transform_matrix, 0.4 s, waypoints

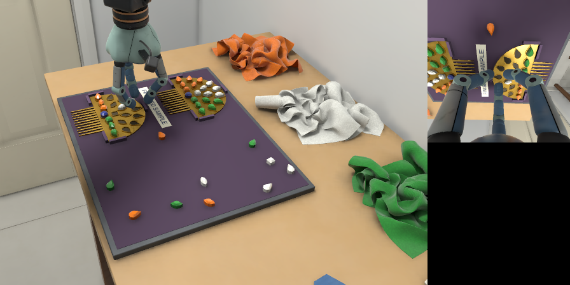R 472 309 861, 0 0 -100, -88 48 0, 20, tips 0 -18 147, 16 9 147, -15 9 146. Base. Camera 278 -388 1335, 36 69 -63, 90 -43 3
matrix: -0.478 -0.879 -0.001 0.472 -0.879 0.478 0.002 0.309 -0.001 0.002 -1.000 0.861; gripper: 0.020; thumb: 0.000 -0.018 0.147; index: 0.016 0.009 0.147; middle: -0.015 0.009 0.146
base: 0.000 0.000 0.000

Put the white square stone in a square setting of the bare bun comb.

matrix: -0.880 -0.475 -0.001 0.527 -0.475 0.880 0.005 0.235 -0.001 0.005 -1.000 0.860; middle: -0.016 0.009 0.147
base: 0.001 0.001 0.000
